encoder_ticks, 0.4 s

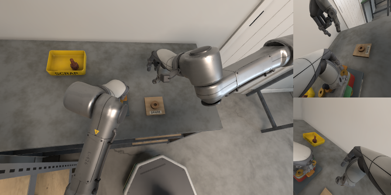R joints 67 36 -87 119 26 -78 108, 581 25 1048, 3 17 -99, 100 2 3, 23, tips 14 24 134, 16 78 136, 7 47 80, -11 44 71. L joints 13 23 -20 118 40 -83 -14, 545 162 954, 0 0 -100, -61 79 0, 8, tips 16 -34 132, 17 -70 134, 7 -47 75, -11 -44 67. Torso joints 886. Base. Camera 329 208 1506, 33 -26 -91, -33 -93 15
2814,2456,1055,3398,2339,1155,3282,23,14,24,134,16,78,136,7,47,80,-11,44,71,2201,2312,1815,3389,2499,1105,1890,8,16,-34,132,17,-70,134,7,-47,75,-11,-44,67,886,0,0,2048

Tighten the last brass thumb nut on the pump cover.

2814,2457,1055,3396,2340,1157,3281,22,14,24,134,16,78,136,7,47,79,-11,44,71,2202,2310,1813,3386,2498,1106,1889,0,24,-87,99,27,-19,101,7,-48,70,-11,-46,62,886,0,0,2048
